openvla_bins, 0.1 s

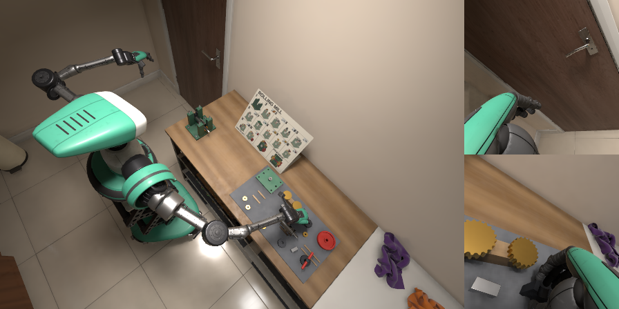R 328 332 1146, -5 52 85, 96 -19 18, 28, tips 15 25 125, 21 68 126, 4 69 125, -12 69 122, -27 72 110. L -496 -507 1273, -1 28 96, -36 90 -26, 96, tips 15 12 123, 21 -106 124, 4 -106 125, -13 -107 122, -28 -104 102. Base. Camera 1187, 7 -46 -88

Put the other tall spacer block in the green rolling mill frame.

128 128 128 128 128 128 55 128 133 128 128 124 128 128 125 128 128 124 128 128 124 128 128 128 128 128 128 128 255 128 128 128 128 128 128 128 128 128 128 128 128 128 128 128 128 128 128
